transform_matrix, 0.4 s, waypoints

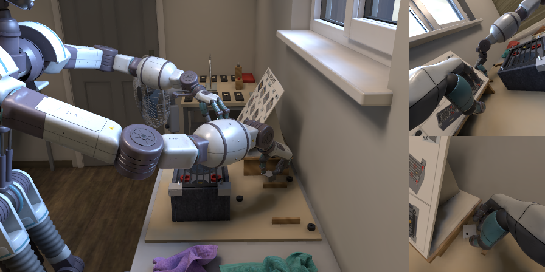R 884 160 917, -14 39 -91, 97 24 -5, 31, tips 21 26 153, 33 87 155, 9 67 154. L 680 356 1034, 32 -35 -88, -58 67 -47, 58, tips 22 -18 153, 34 -97 155, 9 -97 155. Base. Camera 657 -1186 1588, -2 93 -37, 100 1 -3
right matrix: -0.201 0.969 -0.145 0.884 0.888 0.243 0.390 0.160 0.413 -0.050 -0.909 0.917; gripper: 0.031; thumb: 0.021 0.026 0.153; index: 0.033 0.087 0.155; middle: 0.009 0.067 0.154
left matrix: -0.751 -0.578 0.318 0.680 -0.660 0.666 -0.348 0.356 -0.011 -0.471 -0.882 1.034; gripper: 0.058; thumb: 0.022 -0.018 0.153; index: 0.034 -0.097 0.155; middle: 0.009 -0.097 0.155
base: 0.000 0.000 0.000

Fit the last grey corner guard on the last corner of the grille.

right matrix: -0.201 0.969 -0.145 0.884 0.888 0.243 0.390 0.160 0.413 -0.050 -0.909 0.916; gripper: 0.018; thumb: 0.021 0.035 0.153; index: 0.033 0.080 0.155; middle: 0.009 0.065 0.154
left matrix: -0.751 -0.578 0.318 0.680 -0.660 0.666 -0.348 0.356 -0.011 -0.471 -0.882 1.033; thumb: 0.021 -0.018 0.153
